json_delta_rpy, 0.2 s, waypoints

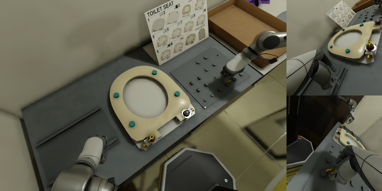R 415 -362 39, 0 2 -100, 10 99 2, 5, tips 16 33 134, 17 61 136, 7 48 69, -11 45 61. L 448 333 112, 0 0 -100, -85 53 0, 10, tips 16 -32 134, 16 -69 135, 7 -47 81, -11 -43 71. Base. Camera 295 226 711, 40 -22 -89, -56 -83 -4

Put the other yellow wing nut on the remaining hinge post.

{"right": {"position": {"x": -2.3, "y": 54.7, "z": 16.3}, "rotation": {"roll": 0.0, "pitch": 0.0, "yaw": -7.5}, "grip": 0.00, "thumb": {"thumb_x": 1.6, "thumb_y": 15.0, "thumb_z": -4.5}, "index": {"index_x": 2.4, "index_y": -14.3, "index_z": -5.5}, "middle": {"middle_x": 0.0, "middle_y": 0.7, "middle_z": -1.3}, "ring": {"ring_x": 0.0, "ring_y": 1.6, "ring_z": -0.8}}, "left": {"position": {"x": -17.2, "y": -55.3, "z": 5.4}, "rotation": {"roll": 0.0, "pitch": 0.0, "yaw": 2.6}, "grip": 0.10, "thumb": {"thumb_x": -0.6, "thumb_y": 0.1, "thumb_z": -0.1}, "index": {"index_x": -0.4, "index_y": -0.5, "index_z": 0.0}, "middle": {"middle_x": -0.1, "middle_y": 0.1, "middle_z": 0.1}, "ring": {"ring_x": 0.0, "ring_y": -0.2, "ring_z": -0.6}}, "base": {"forward": 0.4, "left": 0.4, "turn_left": -0.1}}
